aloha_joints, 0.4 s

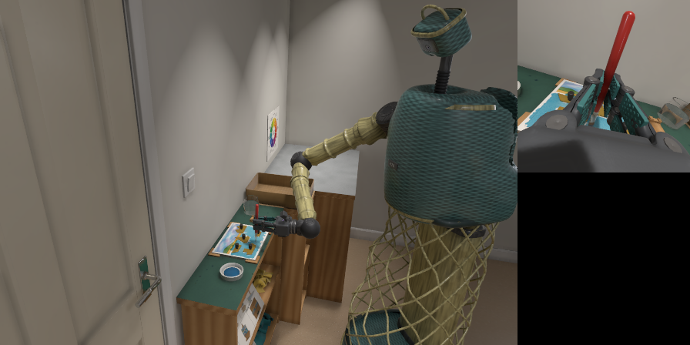R joints 46 41 90 114 -36 107 101, 692 -197 119, 87 -50 -6, -50 -87 3, 12. Torso joints 795. Camera 1033 1161 944, -23 -89 -38, -97 24 1
[0.807, 0.710, 1.566, 1.997, -0.621, 1.869, 1.764, 0.11, 0.795]

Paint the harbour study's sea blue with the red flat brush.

[0.794, 0.724, 1.549, 2.030, -0.643, 1.898, 1.769, 0.00, 0.795]
